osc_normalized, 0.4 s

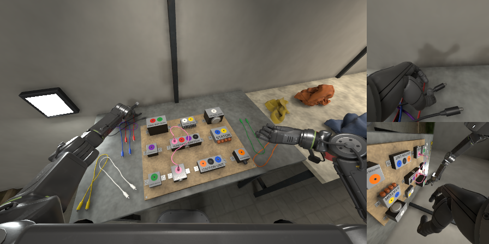R 421 -320 219, 85 16 -50, -19 98 0, 23, tips 13 15 90, 13 64 92, 5 36 62, -8 33 55, -18 33 50. L 708 323 14, 30 -30 -90, -71 -71 0, 7, tips 15 -26 90, 15 -54 91, 5 -37 63, -8 -34 56, -18 -33 50. Base. Head 0 50. Camera 130 0 619, 64 0 -77, 0 -100 0

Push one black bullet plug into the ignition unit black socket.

[0.002, -0.003, -0.002, 0.000, 0.000, 0.000, 0.43, 0.000, 0.000, 0.000, 0.000, 0.000, 0.000, 0.000, 0.000, 0.000, 0.000, 0.000, 0.000, 0.000, 0.000, 0.000, 0.049, -0.053, -0.124, 0.000, 0.003, 0.090, 0.83, 0.000, 0.000, 0.000, 0.000, 0.000, 0.000, 0.000, 0.000, 0.000, 0.000, 0.000, 0.000, 0.000, 0.000, 0.000, 0.000, 0.000, 0.000, 0.000, 0.000]
